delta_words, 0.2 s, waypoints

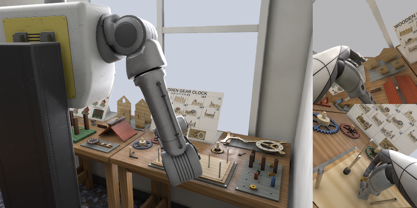R 95 594 1067, 0 100 0, 25 0 97, 5, tips 17 36 122, 19 66 124, 7 48 68, -11 46 60. L -286 237 1386, 0 100 0, -33 0 -94, 104, tips 9 10 133, 25 -112 135, 6 -113 135, -11 -113 131. Base. Camera 607, -1 29 96, 100 2 0

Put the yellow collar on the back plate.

R right 0 tipaway 0 open 9t499493500i499508500m500498504r500498504 L right 0 B500500500
